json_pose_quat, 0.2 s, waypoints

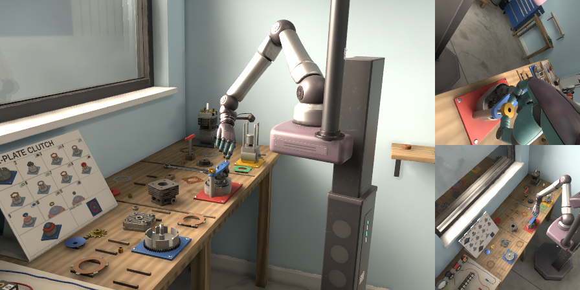R 410 18 116, 16 18 -97, -69 73 2, 12, tips 18 28 106, 18 65 108, 6 45 63, -10 43 56, -22 41 51. Base. Camera -512 1399 618, 55 -79 -26, -82 -57 1
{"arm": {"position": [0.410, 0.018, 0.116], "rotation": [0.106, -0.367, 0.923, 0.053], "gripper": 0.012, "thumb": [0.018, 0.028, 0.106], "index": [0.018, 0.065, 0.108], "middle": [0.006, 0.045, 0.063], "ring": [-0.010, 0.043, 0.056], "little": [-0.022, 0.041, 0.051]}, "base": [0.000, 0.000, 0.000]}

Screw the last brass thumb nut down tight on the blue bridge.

{"arm": {"position": [0.410, 0.019, 0.111], "rotation": [0.108, -0.367, 0.922, 0.054], "gripper": 0.000, "thumb": [0.018, 0.037, 0.103], "index": [0.020, 0.053, 0.101], "middle": [0.006, 0.044, 0.063], "ring": [-0.011, 0.043, 0.056]}}
